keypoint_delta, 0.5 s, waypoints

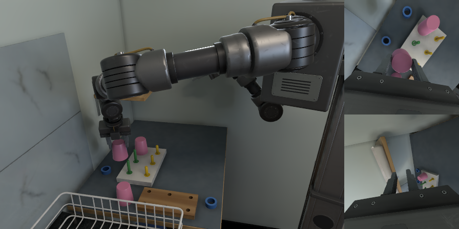R 89 359 1165, -84 50 20, 49 87 -11, 25. L -230 529 829, -4 96 28, 99 0 15, 53. Base. Camera 1531, -1 44 90, 100 3 0

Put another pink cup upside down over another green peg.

R500500500 L544507572497500499506500501 B500500500
